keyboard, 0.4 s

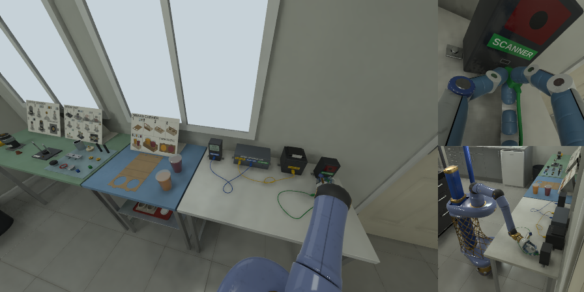R 678 735 591, 62 19 76, 78 -8 -62, 6, tips 0 -13 148, 11 2 144, -9 2 143. Base. Camera 780, 0 62 79, 100 0 0

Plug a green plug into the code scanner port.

> d1 f1 w3 x6
